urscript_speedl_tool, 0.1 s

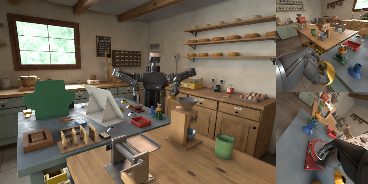R 3 423 1539, 1 100 -8, 16 -8 -98, 13, tips 13 26 105, 20 52 106, 6 51 105, -9 36 47, -18 36 43. L 319 329 1463, -56 81 -18, -30 0 95, 18, tips 14 -17 91, 14 -60 92, 5 -37 56, -8 -35 50, -18 -34 46. Base. Camera 491, 0 20 98, 100 -2 0

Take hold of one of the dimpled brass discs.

speedl(in_tool([0.002, -0.024, -0.033, 0.00, 0.00, 0.00]), a=5) # right
rq_move(209) # right
set_thumb([0.000, 0.000, 0.000]) # right
set_index([0.000, 0.000, 0.000]) # right
set_middle([0.000, 0.000, 0.000]) # right
set_ring([0.000, 0.000, 0.000]) # right
set_little([0.000, 0.000, 0.000]) # right
speedl(in_tool([0.000, 0.000, 0.000, 0.00, 0.00, 0.00]), a=5) # left
rq_move(208) # left
set_thumb([0.000, 0.000, 0.000]) # left
set_index([0.000, 0.000, 0.000]) # left
set_middle([0.000, 0.000, 0.000]) # left
set_ring([0.000, 0.000, 0.000]) # left
set_little([0.000, 0.000, 0.000]) # left
set_base([0.000, 0.000, 0.00])
